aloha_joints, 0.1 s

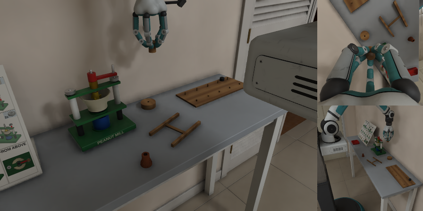R joints -8 35 96 -1 49 -90, 622 75 1109, 0 -1 -100, -14 99 -1, 20, tips 0 -16 146, 16 -5 146, 12 15 146, -10 15 146, -16 -5 146. Torso joints 863. Base. Camera -6 458 1288, 74 -46 -49, -55 -83 -4
[-0.134, 0.609, 1.677, -0.009, 0.855, -1.575, 0.13, 0.000, -0.016, 0.146, 0.016, -0.005, 0.146, 0.012, 0.015, 0.146, -0.010, 0.015, 0.146, -0.016, -0.005, 0.146, 0.863, 0.000, 0.000, 0.000]

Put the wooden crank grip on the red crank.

[-0.227, 0.612, 1.634, -0.002, 0.895, -1.487, 0.03, 0.000, -0.008, 0.142, 0.005, -0.002, 0.140, 0.005, 0.004, 0.140, -0.004, 0.006, 0.140, -0.005, 0.000, 0.140, 0.863, 0.000, 0.000, 0.000]
